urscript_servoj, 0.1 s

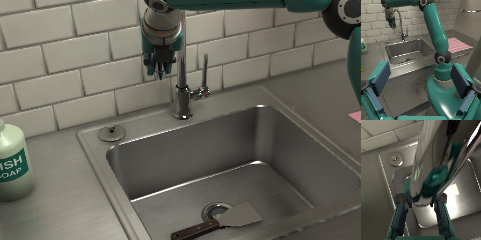R joints 48 7 77 -44 65 67, 266 -705 1139, -15 -53 -84, -96 27 0, 22. L joints -4 14 90 58 106 74, 357 61 1301, -44 -89 -13, -89 45 -2, 96. Torso joints 540. Camera 590 108 1574, -35 -77 -54, -91 42 -2
servoj([0.8432, 0.1306, 1.3383, -0.7643, 1.1347, 1.1661]) # right
rq_move(196) # right
servoj([-0.0692, 0.2426, 1.5781, 1.0174, 1.8440, 1.2949]) # left
rq_move(0) # left
set_torso([0.540])

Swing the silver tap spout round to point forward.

servoj([0.9051, -0.0041, 1.5200, -0.7079, 0.9902, 0.9919]) # right
rq_move(212) # right
servoj([-0.0695, 0.2411, 1.5798, 1.0179, 1.8424, 1.2950]) # left
